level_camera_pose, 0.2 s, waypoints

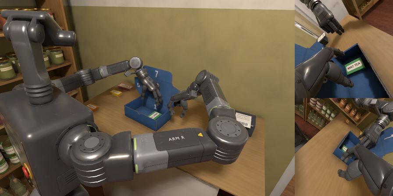R 148 465 673, 0 100 0, -84 0 55, 32, tips 15 23 124, 24 70 125, 6 70 125, -10 41 66, -21 39 60. L 19 479 825, 0 100 1, -82 0 57, 91, tips 14 6 124, 24 -100 125, 6 -100 126, -10 -41 63, -22 -39 58. Base. Camera 1469, 0 49 87, 100 -1 0
R537616418500600500416500555032t500500500i500500500m500500500r500500500l500500500 L505620456500600501418500557091t500500500i500500500m500500500r500500500l500500500 B500500500

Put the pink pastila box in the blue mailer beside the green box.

R537616419500600500416500555032m499500500 L492619466501600501409501540090i500501500r500500502
